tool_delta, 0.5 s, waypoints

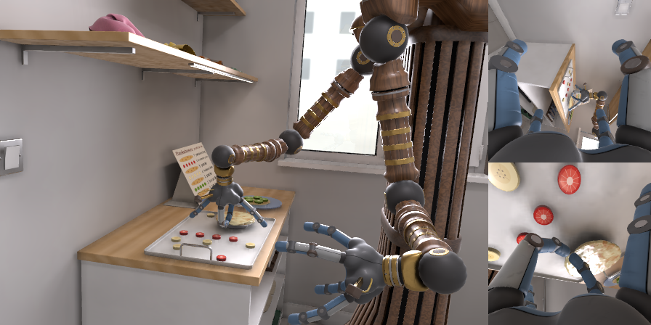R -40 467 1464, 8 95 30, 25 -31 92, 4, tips 0 -12 162, 143 0 160, 0 12 163, -145 0 158. L 152 369 842, -83 25 49, -51 -68 -53, 195, tips 0 110 179, 110 0 179, 0 -110 179, -110 0 179. Base. Camera 512, 1 16 99, 100 -5 0

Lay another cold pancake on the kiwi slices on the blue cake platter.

R500510503492500499519t500491500i504500496m500509500r498500499 L501500500500500500500m500500500 B500500500
